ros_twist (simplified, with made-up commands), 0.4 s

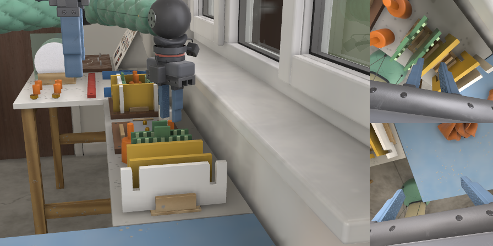R 617 -408 338, 0 0 -100, 0 -100 0, 110. L 794 -85 155, 0 0 -100, 51 -86 0, 30. Base. Camera 650 -1039 445, 17 94 -31, 98 -18 0

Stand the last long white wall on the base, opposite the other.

right_twist: {linear: {x: 0.000, y: -0.001, z: 0.000}, angular: {x: 0.00, y: 0.00, z: 0.00}}
right_gripper: {position: 0.110}
left_twist: {linear: {x: -0.019, y: -0.193, z: -0.009}, angular: {x: -0.01, y: 0.00, z: -0.71}}
left_gripper: {position: 0.030}
cmd_vel: {linear: {x: 0.000, y: 0.000}, angular: {z: 0.000}}
